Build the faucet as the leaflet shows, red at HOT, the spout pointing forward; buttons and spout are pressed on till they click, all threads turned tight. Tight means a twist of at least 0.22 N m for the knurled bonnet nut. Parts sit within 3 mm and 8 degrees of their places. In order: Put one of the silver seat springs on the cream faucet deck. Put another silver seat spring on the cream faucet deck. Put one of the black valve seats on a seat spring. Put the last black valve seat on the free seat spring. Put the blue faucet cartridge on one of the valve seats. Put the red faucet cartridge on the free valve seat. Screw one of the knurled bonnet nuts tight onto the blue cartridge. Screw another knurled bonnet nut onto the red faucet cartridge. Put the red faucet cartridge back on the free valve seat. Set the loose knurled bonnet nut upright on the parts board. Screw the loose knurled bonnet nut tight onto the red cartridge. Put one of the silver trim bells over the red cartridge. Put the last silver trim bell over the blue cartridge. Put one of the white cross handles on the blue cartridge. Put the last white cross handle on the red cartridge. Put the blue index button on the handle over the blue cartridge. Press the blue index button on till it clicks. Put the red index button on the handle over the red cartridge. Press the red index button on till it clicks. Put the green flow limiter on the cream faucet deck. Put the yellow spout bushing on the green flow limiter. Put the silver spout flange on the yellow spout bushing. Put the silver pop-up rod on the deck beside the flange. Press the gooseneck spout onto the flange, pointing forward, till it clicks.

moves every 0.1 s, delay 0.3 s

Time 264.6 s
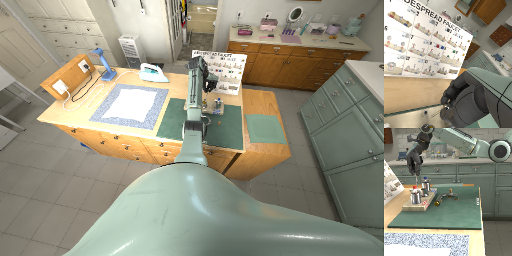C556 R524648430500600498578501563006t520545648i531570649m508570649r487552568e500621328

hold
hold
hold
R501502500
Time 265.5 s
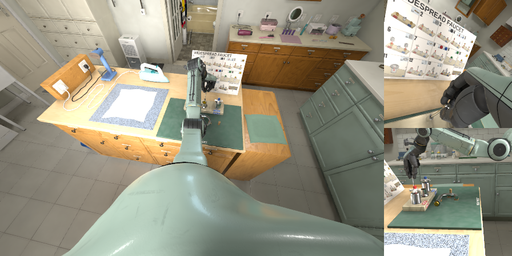C556 R523652432500600500578501563006t520545648i531570649m508570649r487552568e500621328

R500513500
R500512500
R500507500
hold
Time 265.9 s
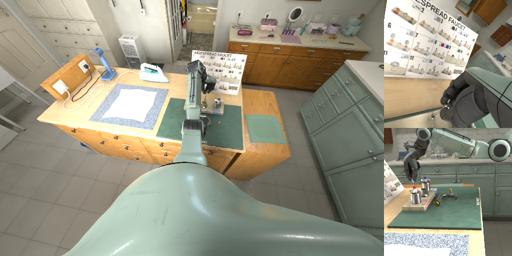C556 R523656432500600499578501563006t520545648i531570649m508570649r487552568e500622327

hold
R500500499t500506498i499497499m500496498
R500501500t500502500i500499500m500499500
R500501500t500499500i500501500m500501500
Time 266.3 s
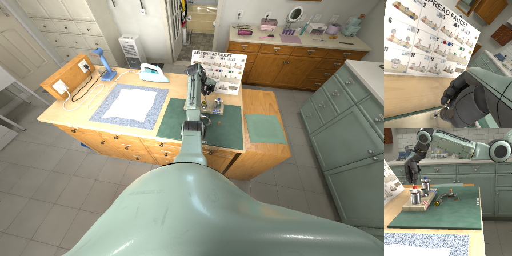C556 R523658432500600500578500563006t520545648i531570649m508570649r487552568e500623327

hold
Rt500499500i500501500m500501500
R500498500i500501500m500501500
R500490500501499500500t500497500i500503500m500504500
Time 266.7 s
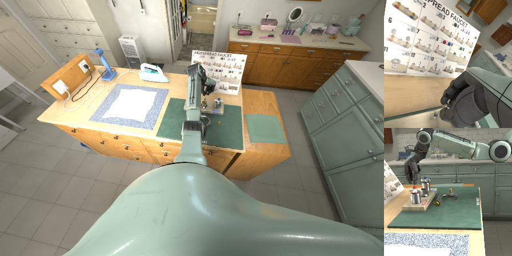C556 R523659432500600500578500563009t520543649i531571650m508571650r487552568e500623327

R499482498502497500500t500492500i500507500m500507500r500498503
R498482492504493500500t500493500m500505500r500499506
R496486486507489499500i500504500r500499506
R494495480508486500500i499500500r500499507
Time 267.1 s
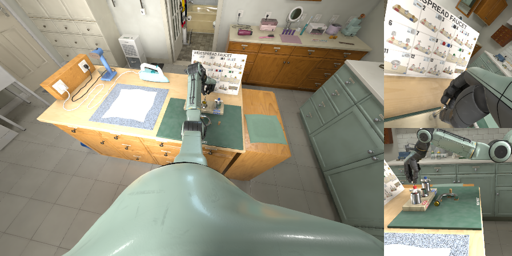C556 R523655432500600501576500565015t520540649i531574649m508575650r487552568e500624326

R493502475508485501500i500499500r500498505
R493508473509485501500r500498505
R493512472509485502500
R492516472509485502500
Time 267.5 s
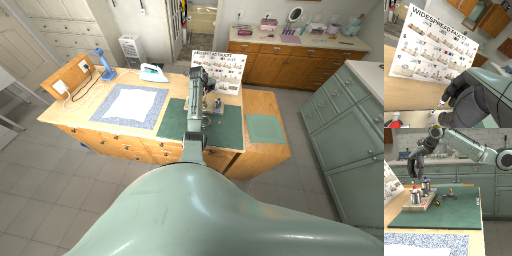C556 R521651424499599513562491578023t520535649i531577650m508578650r487549577e501637315

R492518472508485503500
R492520473508485503500
R494521474508485504500
R494522475508485505500
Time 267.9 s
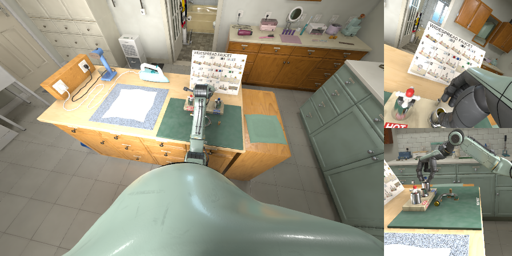C556 R517658413492597525543481588023t520535649i531577650m508578650r487548579e503651296

R495522477508485505500
R497519483507487504500
R498516490505490504500
R499515496
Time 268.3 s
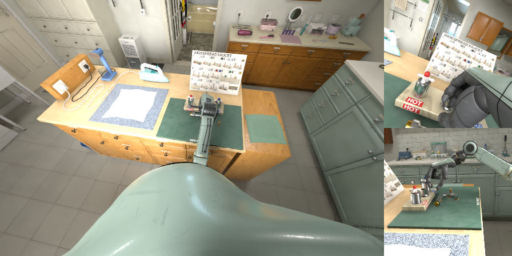C556 R514667402480592533524472593023t520535649i531577650m508578650r487548579e504659278

R500514499501499501500
R500509500
R500505500
hold
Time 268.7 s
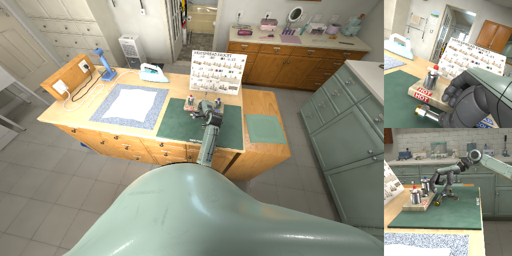C556 R513673399473589536516467593023t520535649i531577650m508578650r487548579e505661272

hold
hold
R500506500500499500500
R500513500500498500500
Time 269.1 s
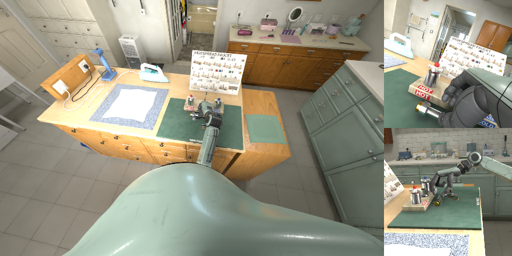C556 R513674400473589536517467593023t520535649i531577650m508578650r487548579e505661272

R500516500
R500515500
R500509500
R500503500
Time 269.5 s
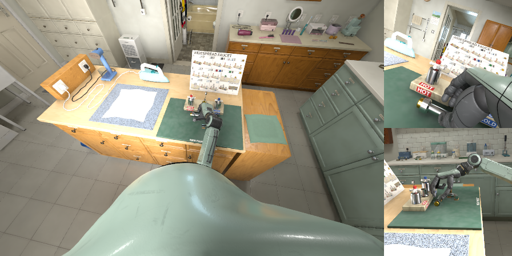C556 R513679400473589535515468593023t520535649i531577650m508578650r487548579e505661271

hold
hold
Rt499502500i500498500m500497500
Rt499504500i500496500m500495500
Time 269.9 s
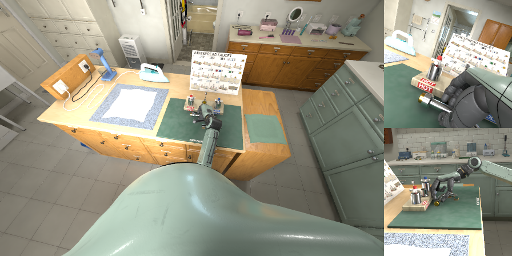C556 R513681400473589536515467593022t520536649i531577650m508577650r487548579e505661271

hold
Rt499504500i500496500m500495500
Rt499499500i500499500m501500500
Rt500508497i499497499m500497498r500500499
Rt501517495i498494498m500493497r500500497
Rt502523492i498491497m499489495r500500496
R500497500499500499500i498490497
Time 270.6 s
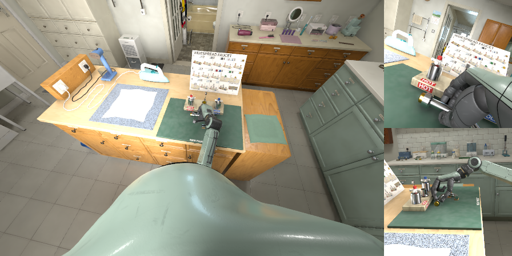C556 R513681400473589536515467593017t520538649i531573650m508573650r487548579e505661271

R499491500499500498500r500500497
R499485502498499495500t501519494i499491497m499491496r500500497
R499482504497499489500t502521493i499490497m500490496r500500497
R500479505495499485500r500501497
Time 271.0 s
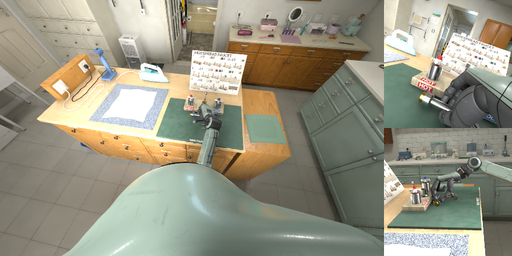C556 R513681399474590535515468594013t520540648i530573650m508572649r487548576e504661271

R500478507494499483500r500501497
R500479509494499483500t502522492r500501497
R500480510495499482500
R500481510495499482500i498491497r500501498
